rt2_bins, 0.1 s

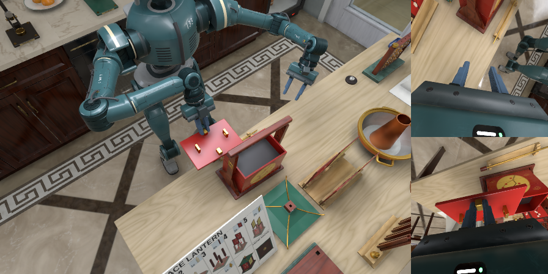R 437 -81 239, 42 -1 -91, 0 100 -1, 16. L 467 335 199, 15 -43 -89, -94 -34 0, 45. Base. Camera 887 -358 1064, -44 27 -86, 54 84 -1

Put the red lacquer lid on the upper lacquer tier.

0 128 146 128 128 128 128 254 128 128 128 128 128 128 151 128 128 128
